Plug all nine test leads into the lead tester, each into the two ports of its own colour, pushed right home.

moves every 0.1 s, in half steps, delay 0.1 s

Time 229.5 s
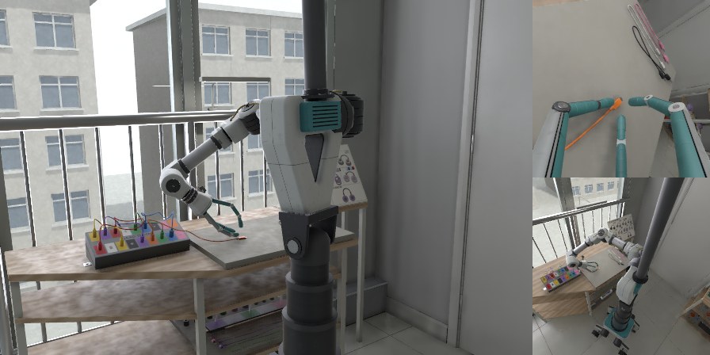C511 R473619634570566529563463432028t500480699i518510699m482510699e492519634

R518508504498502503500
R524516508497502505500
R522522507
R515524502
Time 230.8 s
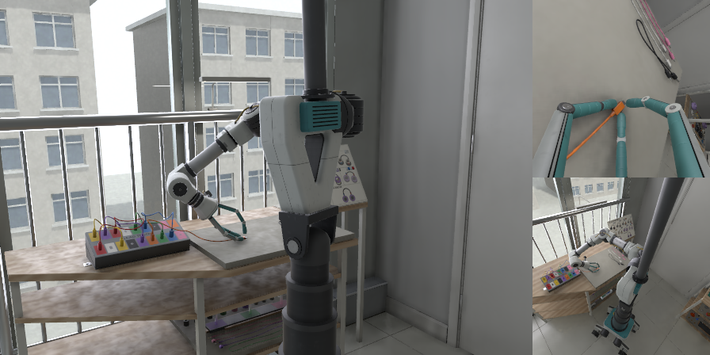C511 R477624636568568527564463432017t500485699i513508699m487508699e495521637

Ri495497499
hold
Ri499499500m504496499
Rt500503499m504495498
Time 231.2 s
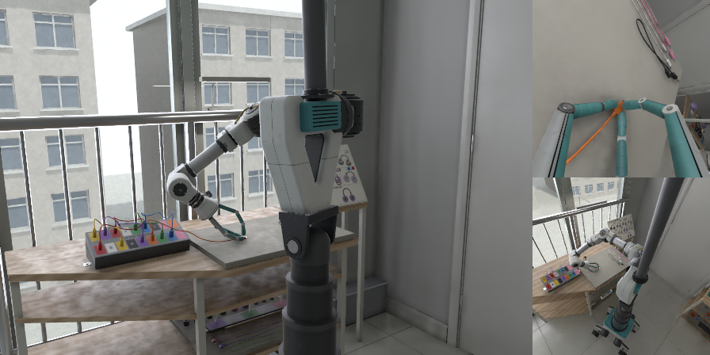C511 R477625636568568527564463432011t500487699i508504698m489508699e496521637

hold
hold
R495488492
R488476485502498501500
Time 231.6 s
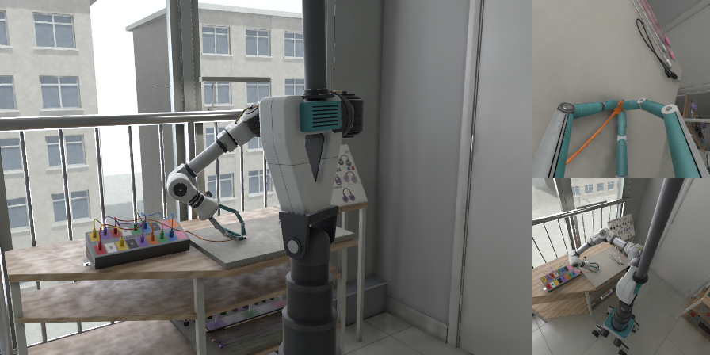C511 R477625636568568527564463432010t500487699i507504698m490507699e496521637

R473460467502494501500t500504499i499500500m502495499
R457452448502490501500
R439454427500488500500
R425466413500486500500
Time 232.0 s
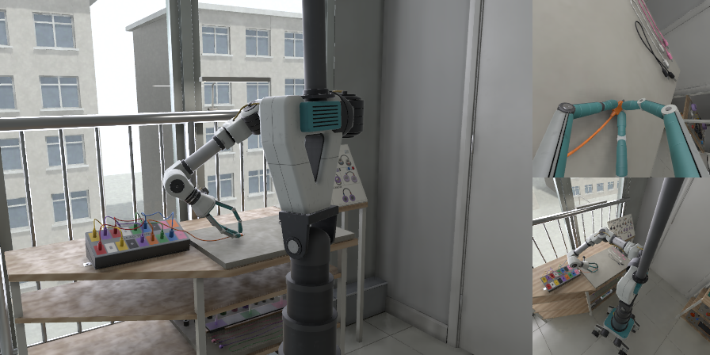C511 R473620632567568529566464434010t500487699i507504698m489507699e493518635

R418482404500486500500
R416496403500486500500
R422510409500486500500
R430520419500486500500
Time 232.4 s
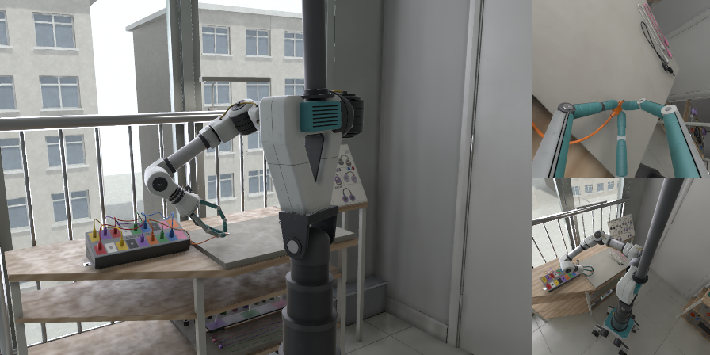C511 R461616618565568534570464439009t500487699i506504698m489507699e482519624

R446528436500488500500
R461532452
R477526472499494502500
R489520484
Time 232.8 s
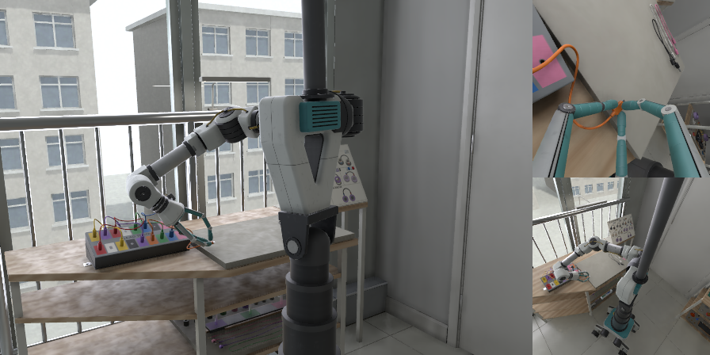C511 R451620607563568538574463444009t500487699i506504698m489507699e474524612

hold
hold
hold
hold
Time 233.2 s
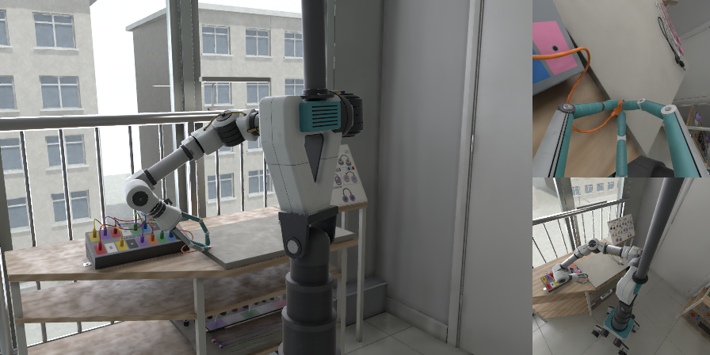C511 R449623605561569539575463445009t500487699i506504698m489507699e473526610

R500504500500510500500
R497510501503516499500t500504499m504494498
R497514501501516498500m504493498
R498512499503510499500m503495498
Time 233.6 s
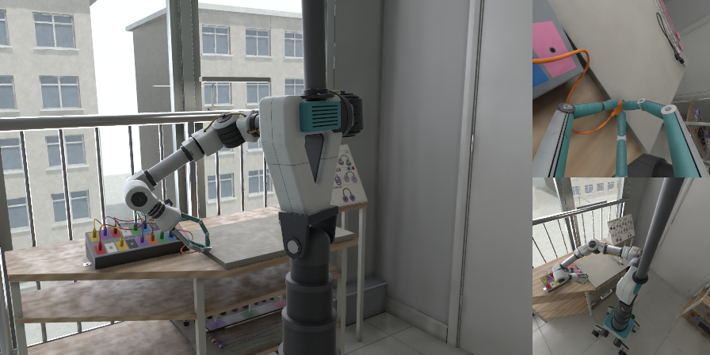C511 R449624605564568536572463441009t500487699i506504698m489507699e473527610

R499508494515504502500t500501500m501499500
R499506490531502503500t500499500m500501500
R498510487543502503500t500498500i501501500m499501500
R497512486548502502500t500499500m499500500
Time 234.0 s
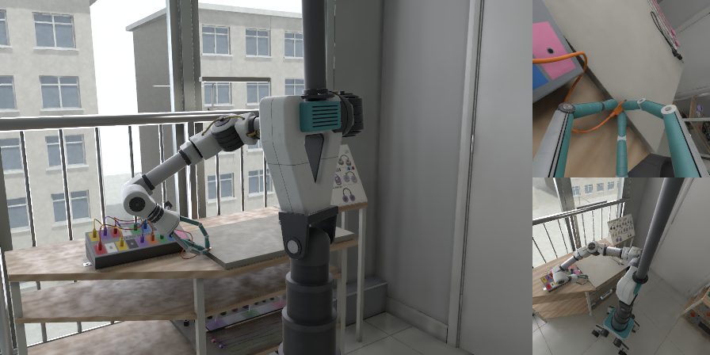C511 R449626605564565540571470436011t500486699i507504698m489508699e471530607

R497514489550504503500
R497510489547504503500e480544433
R500506493534504502500
Rt500501500i496499499
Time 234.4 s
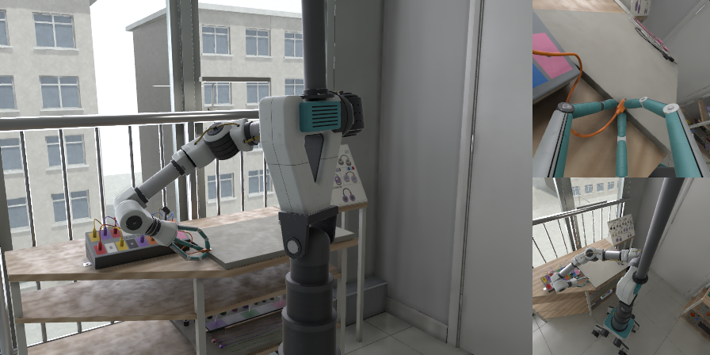C511 R448627604565553555569490429015t500485699i511505699m488508699e467535596

R501500498i495499499
R501500498502500501500
Ri494499498
Rt500502500i499501500m501498500
Rt500504500i500502500m503497500
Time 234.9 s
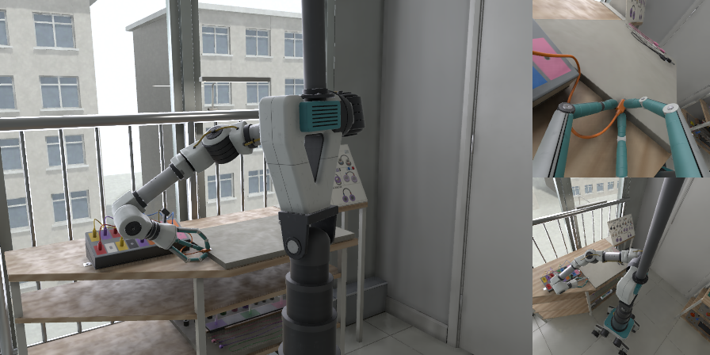C511 R448627604565550557569494428014t500486699i511505699m488508699e467537593

Rt500504500
Rt500499500i500501500m504498500
Rt500501500m501500500
Rt500505498i494497498m505497498
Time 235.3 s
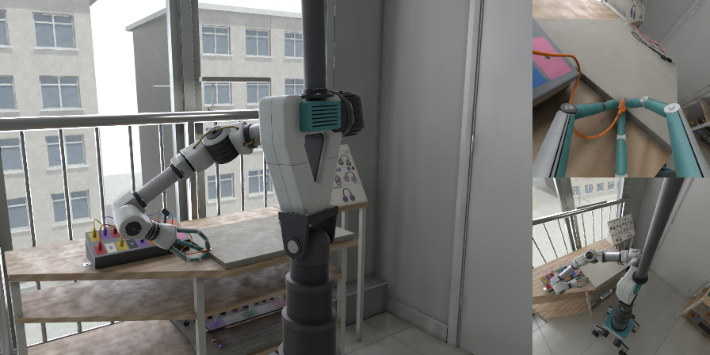C511 R448627604565551557569494428012t500488699i512506699m490506700e467537593

Rt500510497i489495496m510494495
Rt500511496i485492495m514492494
Rt500509497i485492494m512493495
hold
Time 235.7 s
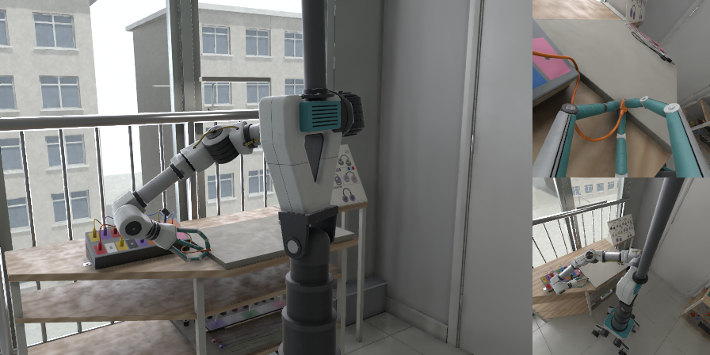C511 R448627604565551557569494428007t500492698i512506699m493504698e467537593

Ri484493494
Rm511494496
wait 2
R499486497t500509497i482491493m514493494
R498468499500500504500t500510497i481491493
R498438503495500511500m515493494
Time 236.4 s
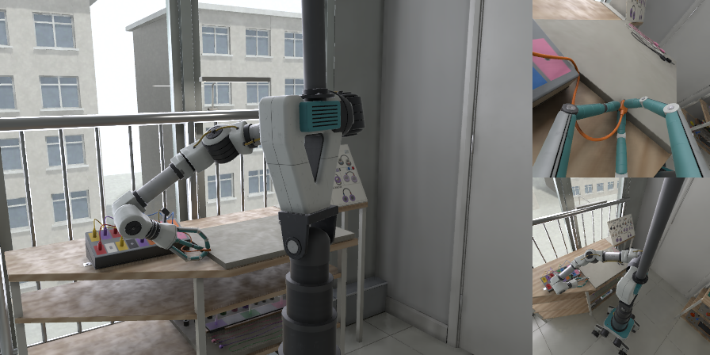C511 R448626604564551557569494428005t500492698i510505699m493504699e467536594

R496414507492500521500t500505498i488495495m510496496
R494400513485500531500
R492398516481500538500t500506497i486494494m511494495
R487400520479500541500t500508497i484493493m513493494
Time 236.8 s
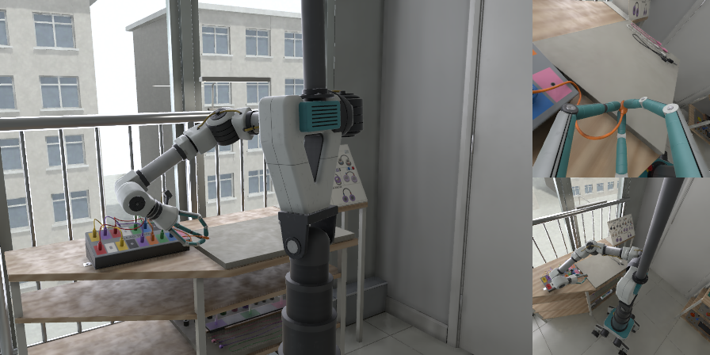C511 R447614606557561554570498428006t500492698i510505699m493505699e469524603

R486404522478500543500t500509497i482492493m515492494
R481410526480500544500m515493494
R479416530480500544500t500508498i484494494m513494495
R477424533480500544500t500509497i482493493m515493494
